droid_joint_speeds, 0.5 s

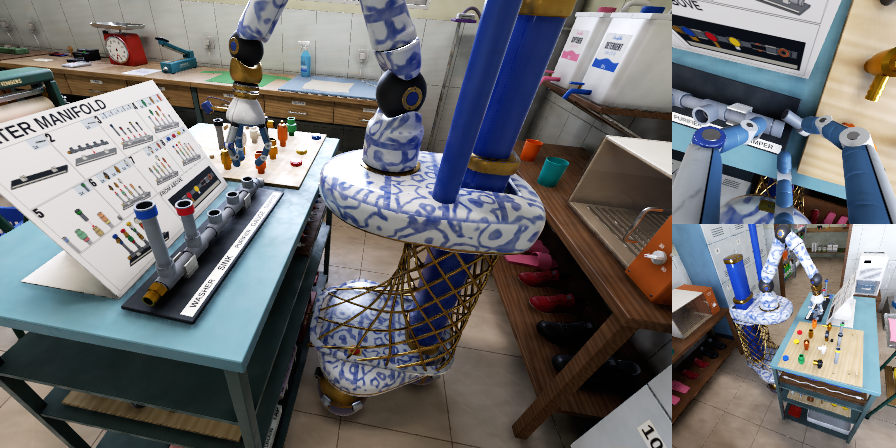R joints -27 20 -28 128 32 35 82, 426 50 899, 6 15 -99, -30 -94 -16, 46, tips 0 -31 147, 27 16 147, -27 16 147. Torso joints 523. Base. Camera 99 754 1235, 9 -81 -58, -99 -16 6

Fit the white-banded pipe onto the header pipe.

[0.10, 0.06, 0.02, 0.09, 0.18, -0.12, 0.02, 0.67, 0.000, 0.000, 0.000, 0.000, 0.000, 0.000, 0.000, 0.000, 0.000, 0.000, 0.000, 0.000, 0.000]
